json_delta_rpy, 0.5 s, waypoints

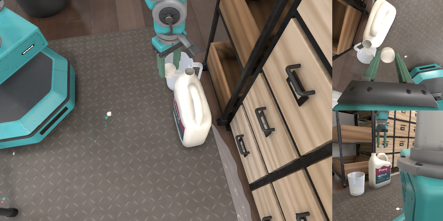R 575 296 352, -1 0 -100, -32 -95 1, 40. Camera 815 -47 917, -27 36 -89, 82 58 -1

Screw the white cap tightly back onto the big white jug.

{"arm": {"position": {"x": 34.3, "y": 64.3, "z": -5.0}, "rotation": {"roll": 0.3, "pitch": -0.6, "yaw": 12.2}, "grip": 0.37}}
